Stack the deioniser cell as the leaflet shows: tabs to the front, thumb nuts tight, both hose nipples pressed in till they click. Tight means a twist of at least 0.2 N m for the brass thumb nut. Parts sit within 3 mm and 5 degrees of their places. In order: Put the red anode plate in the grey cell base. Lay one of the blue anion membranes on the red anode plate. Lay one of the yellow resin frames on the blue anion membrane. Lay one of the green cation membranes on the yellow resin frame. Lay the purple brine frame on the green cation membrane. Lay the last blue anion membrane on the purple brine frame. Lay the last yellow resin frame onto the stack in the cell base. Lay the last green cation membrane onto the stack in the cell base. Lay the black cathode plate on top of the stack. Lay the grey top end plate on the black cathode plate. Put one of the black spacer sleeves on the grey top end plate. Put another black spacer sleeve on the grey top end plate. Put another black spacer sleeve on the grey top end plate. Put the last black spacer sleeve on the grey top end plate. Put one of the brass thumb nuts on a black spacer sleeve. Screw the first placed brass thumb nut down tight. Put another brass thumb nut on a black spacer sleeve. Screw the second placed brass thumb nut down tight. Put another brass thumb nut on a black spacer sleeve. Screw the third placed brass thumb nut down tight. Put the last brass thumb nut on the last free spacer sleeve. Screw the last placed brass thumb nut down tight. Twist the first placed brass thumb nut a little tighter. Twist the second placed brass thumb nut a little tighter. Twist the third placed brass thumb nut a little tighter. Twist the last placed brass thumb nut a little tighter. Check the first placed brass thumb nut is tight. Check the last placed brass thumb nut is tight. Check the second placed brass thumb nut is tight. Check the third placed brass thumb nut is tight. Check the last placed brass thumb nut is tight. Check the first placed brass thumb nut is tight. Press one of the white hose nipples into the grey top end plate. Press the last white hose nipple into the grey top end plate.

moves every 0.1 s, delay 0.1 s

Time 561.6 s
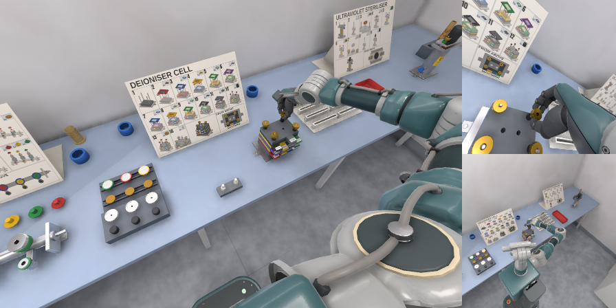C555 R550643395500600500480500598017t516529624i524560625m505561625r490543556l478542551e600566307 E473555

R500504498
R499505498
R499505498
R499504498
R499499498
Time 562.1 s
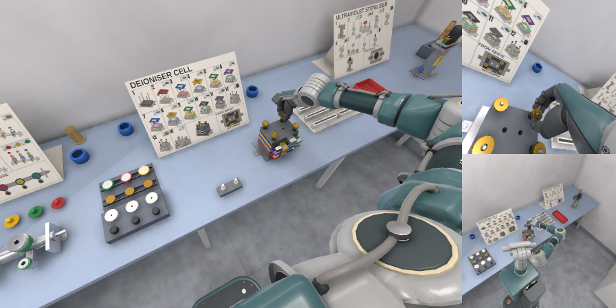C555 R550645396500600500480500598016t516529624i524560625m505561625r490543556l478542551e599566308 E473555

hold
hold
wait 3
R500499498
R500499498500504500500t501521493
R500500498500519500500i497490496e497509501
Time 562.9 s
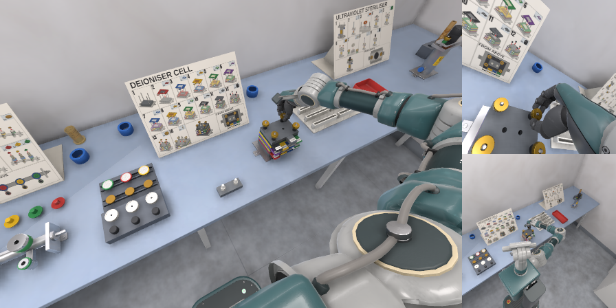C555 R550645396500600500481500598017t516529624i524560625m505561625r490543556l478542551e599566307 E473555

R500499497501536500500t501522493
R500499497501548500500t503521493
R500499498501554500500
R500500498500556500500
R500500497500556500500
